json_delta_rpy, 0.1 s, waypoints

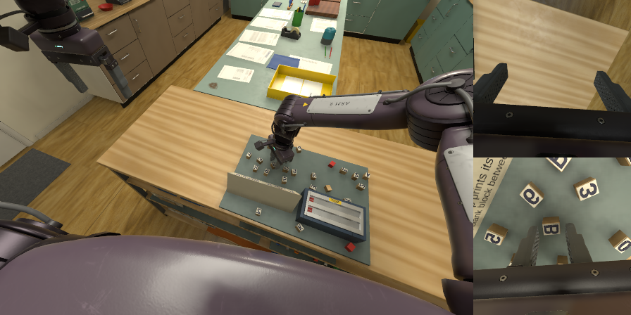R 535 -67 46, 0 0 -100, 85 53 0, 33. L 433 398 396, 0 0 -100, 0 100 0, 110. Base. Camera 126 15 661, 54 10 -83, 19 -98 0

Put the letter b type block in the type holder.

{"right": {"position": {"x": -0.5, "y": -0.3, "z": -7.8}, "rotation": {"roll": 0.0, "pitch": -0.1, "yaw": 0.0}, "grip": 0.11}, "left": {"position": {"x": 0.0, "y": 0.8, "z": -0.3}, "rotation": {"roll": 0.0, "pitch": -0.1, "yaw": 0.0}}, "base": {"forward": -0.2, "left": 0.5, "turn_left": 0.0}}
